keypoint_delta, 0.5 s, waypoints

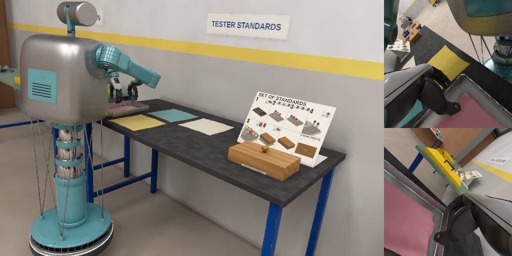R -382 461 2110, -1 99 16, -67 -13 73, 60, tips 15 9 125, 21 84 126, 4 84 125. L -461 444 1898, -14 98 12, -71 -18 68, 51, tips 15 -14 124, 21 -79 125, 4 -80 125. Base. Camera 548, 2 30 95, 100 -8 0

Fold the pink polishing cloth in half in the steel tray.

R508486500515496482508508489t500500500i500501500m500500500 L500500500497500503503501497t500500500i500499500m500499500 B500500500
